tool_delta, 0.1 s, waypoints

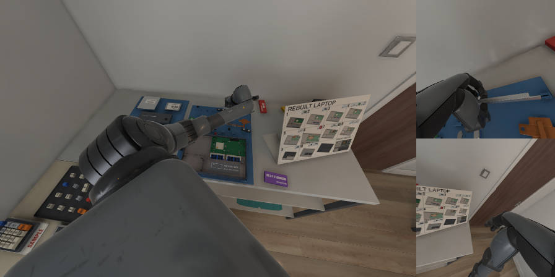R 555 232 108, 0 100 0, 74 0 68, 96, tips 17 -13 122, 29 106 123, 6 107 125, -18 107 121. L 147 611 649, 0 100 -3, 29 -3 -96, 0, tips 17 -41 106, 24 -52 108, 6 -45 64, -14 -43 57. Base. Head 48 55. Camera 661, 0 82 58, 100 0 0

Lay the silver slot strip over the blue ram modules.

R500499500500500500500 L488520495501500500500t502495498i500505497m500500500r500501500 B500500501 E496499
